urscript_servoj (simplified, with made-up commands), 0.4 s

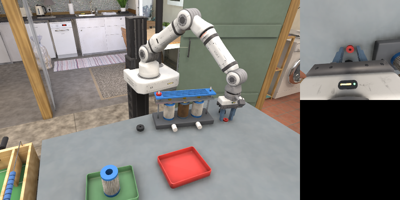R joints -12 47 83 0 50 30, 674 125 16, 0 0 -100, -31 -95 0, 41. Torso joints 494. Camera 1187 -577 583, -76 40 -51, 46 89 0
servoj([-0.2016, 0.8218, 1.4479, 0.0000, 0.8718, 0.5179])
rq_move(160)
set_torso([0.494])

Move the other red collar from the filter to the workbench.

servoj([-0.2008, 0.7229, 1.4089, 0.0000, 1.0099, 0.5171])
